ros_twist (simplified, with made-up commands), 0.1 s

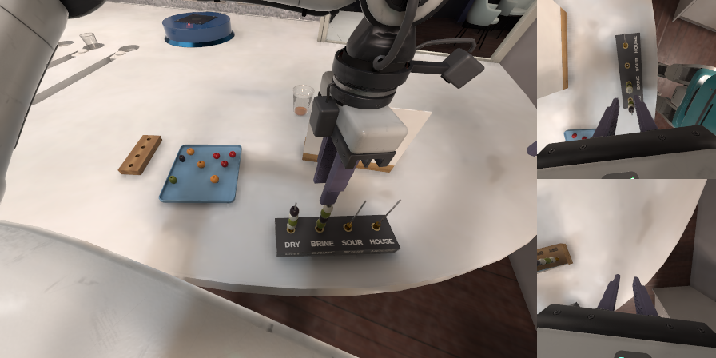R 599 -396 177, 0 0 -100, -24 -97 0, 30. L 368 4 171, 0 0 -100, -91 -42 0, 35. Base. Head 20 51. Camera 142 25 443, 60 22 -77, 34 -94 0

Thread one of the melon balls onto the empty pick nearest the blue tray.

right_twist: {linear: {x: 0.000, y: 0.000, z: 0.000}, angular: {x: 0.00, y: 0.00, z: 0.00}}
right_gripper: {position: 0.030}
left_twist: {linear: {x: 0.040, y: 0.232, z: -0.015}, angular: {x: 0.00, y: 0.00, z: 0.00}}
left_gripper: {position: 0.035}
cmd_vel: {linear: {x: 0.000, y: 0.000}, angular: {z: 0.00}}
head: {pan: 0.00, tilt: 0.00}
